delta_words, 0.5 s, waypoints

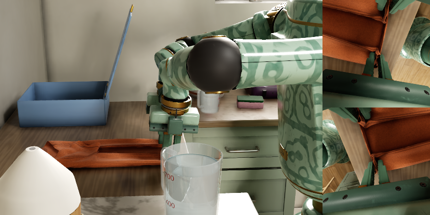R 8 445 1109, -9 99 -7, -99 -9 -6, 11. L 19 445 1005, -9 99 6, 99 8 6, 11. Base. Camera 460, 0 31 95, 100 0 0

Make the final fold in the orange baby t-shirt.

R left 5 down 2 tipaway 0 close 7 L left 5 down 2 near 1 tipaway 0 close 7
